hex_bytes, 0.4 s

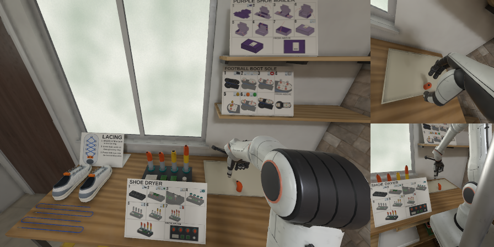R 293 646 610, -2 100 0, 62 1 79, 57, tips 22 27 176, 34 105 178, 9 106 178, -14 57 94, -30 56 85. Base. Camera 854, 0 46 89, 100 0 0

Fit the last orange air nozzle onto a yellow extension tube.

6889A2AD28077FA8B6950800800800800800800800800800800800800800800800800800800
